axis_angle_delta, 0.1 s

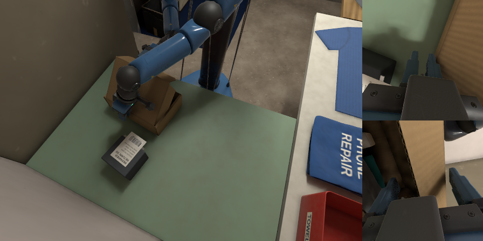R 520 -113 165, 99 -12 0, 0 0 100, 94. L 683 -110 79, 18 -29 -94, -98 -2 -18, 18. Base. Camera 897 267 702, -41 -23 -88, -44 90 -2

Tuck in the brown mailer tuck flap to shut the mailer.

right position: 0.0 0.0 0.4; rotation: 0.38 0.92 0.00 0.7; gripper: 9.1
left position: -0.1 0.0 -0.2; gripper: 1.8
base: 0.0 0.0 0.0
